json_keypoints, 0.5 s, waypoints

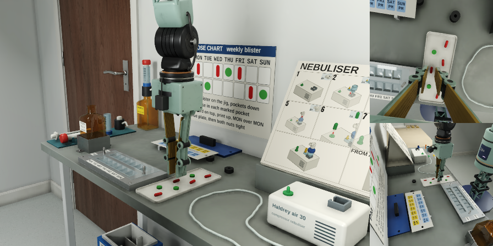R 650 192 50, 0 1 -100, 0 -100 -1, 22. Camera 49 -508 408, 65 72 -24, 74 -67 0
{"arm": {"points": [650.1, 191.4, 170.1, 650.2, 213.1, 50.2, 650.3, 171.2, 49.9]}}

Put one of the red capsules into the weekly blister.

{"arm": {"points": [648.8, 192.0, 147.5, 649.1, 213.3, 27.6, 649.2, 171.4, 27.4]}}
